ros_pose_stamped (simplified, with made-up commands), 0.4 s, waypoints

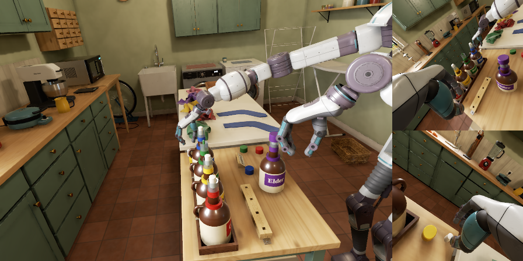R 950 -342 74, -1 0 -100, 100 7 -1, 35, tips 22 30 153, 34 85 155, 9 85 154. L 620 250 317, 0 0 -100, -87 50 0, 23, tips 21 -36 153, 34 -79 154, 9 -80 154. Camera 925 804 664, -2 -91 -42, -100 6 -8
right_pose: {position: {x: 0.9502, y: -0.3417, z: 0.0743}, orientation: {x: -0.682, y: -0.731, z: 0.001, w: 0.004}}
right_gripper: {position: 0.0347}
right_thumb: {thumb_x: 0.0216, thumb_y: 0.0303, thumb_z: 0.1532}
right_index: {index_x: 0.0340, index_y: 0.0852, index_z: 0.1548}
right_middle: {middle_x: 0.0092, middle_y: 0.0855, middle_z: 0.1543}
left_pose: {position: {x: 0.6201, y: 0.2502, z: 0.3174}, orientation: {x: -0.500, y: 0.866, z: 0.001, w: 0.000}}
left_gripper: {position: 0.0230}
left_thumb: {thumb_x: 0.0212, thumb_y: -0.0362, thumb_z: 0.1534}
left_index: {index_x: 0.0341, index_y: -0.0794, index_z: 0.1545}
left_middle: {middle_x: 0.0091, middle_y: -0.0798, middle_z: 0.1545}

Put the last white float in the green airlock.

right_pose: {position: {x: 0.9528, y: -0.3462, z: 0.0471}, orientation: {x: -0.705, y: -0.709, z: 0.000, w: 0.000}}
right_thumb: {thumb_x: 0.0218, thumb_y: 0.0304, thumb_z: 0.1533}
right_index: {index_x: 0.0340, index_y: 0.0855, index_z: 0.1548}
left_pose: {position: {x: 0.6198, y: 0.2505, z: 0.3175}, orientation: {x: -0.500, y: 0.866, z: 0.001, w: 0.000}}
left_gripper: {position: 0.0231}
left_thumb: {thumb_x: 0.0212, thumb_y: -0.0358, thumb_z: 0.1526}
left_index: {index_x: 0.0341, index_y: -0.0793, index_z: 0.1545}
left_middle: {middle_x: 0.0091, middle_y: -0.0797, middle_z: 0.1545}
